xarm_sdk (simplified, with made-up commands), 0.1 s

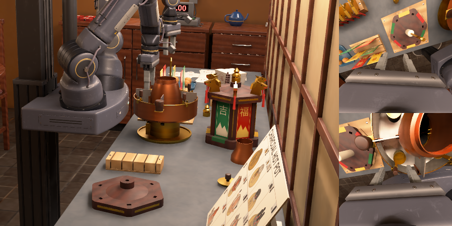R 247 124 179, 0 0 -100, -10 -99 0, 62. L 285 410 261, 0 0 -100, -41 -91 0, 44. Base. Camera 560 -1842 651, -11 95 -28, 99 13 4
right.set_servo_cartesian([246.9, 124.2, 179.2, 179.9, 0.1, -5.8])
right.set_gripper_position(477)
left.set_servo_cartesian([284.7, 410.0, 260.8, -179.9, -0.1, -24.4])
left.set_gripper_position(340)
base.move(0.0, 0.0, 0.0)

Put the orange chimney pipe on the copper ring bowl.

right.set_servo_cartesian([247.0, 124.4, 179.4, 180.0, 0.1, -5.8])
right.set_gripper_position(620)
left.set_servo_cartesian([284.6, 409.9, 260.9, -179.8, -0.1, -24.4])
base.move(0.0, -0.1, 0.0)
